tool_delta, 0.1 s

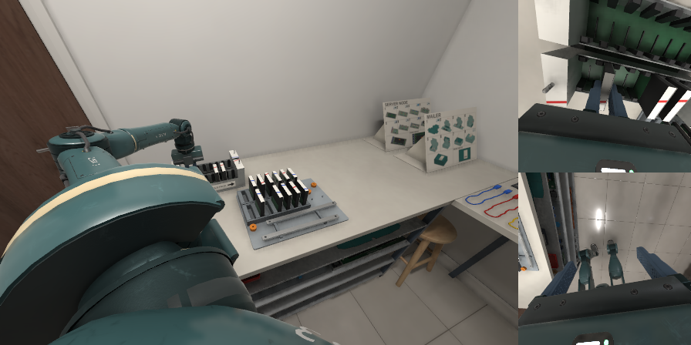R 370 225 29, 0 100 0, 59 0 -81, 110. L -281 443 594, 0 100 0, 94 0 34, 14. Base. Head 54 36. Camera 538, 0 59 81, 100 0 0

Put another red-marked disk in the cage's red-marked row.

R500500500 L499500501500500500486 B500500500 E499500
